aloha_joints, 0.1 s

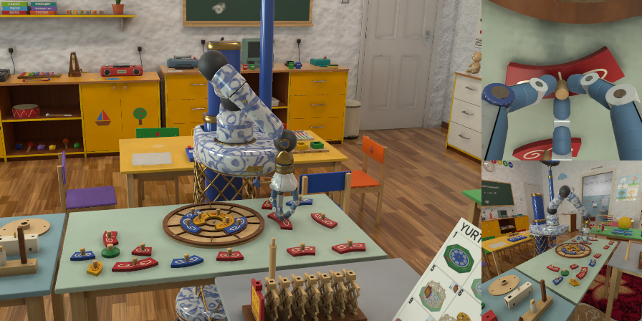R joints 31 60 51 119 -73 44 -79, 421 80 775, -1 0 -100, -86 51 1, 13, tips 0 -14 147, 12 7 147, -13 8 147. Torso joints 531. Base. Camera 1965 -417 1480, -93 21 -31, 22 98 1
[0.535, 1.047, 0.895, 2.078, -1.279, 0.776, -1.387, 0.09, 0.000, -0.014, 0.147, 0.012, 0.007, 0.147, -0.013, 0.008, 0.147, 0.531, 0.000, 0.000, 0.000]

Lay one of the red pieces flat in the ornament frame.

[0.531, 1.047, 0.892, 2.080, -1.284, 0.773, -1.380, 0.00, 0.000, -0.013, 0.147, 0.011, 0.007, 0.147, -0.008, 0.004, 0.147, 0.531, 0.000, 0.000, 0.000]
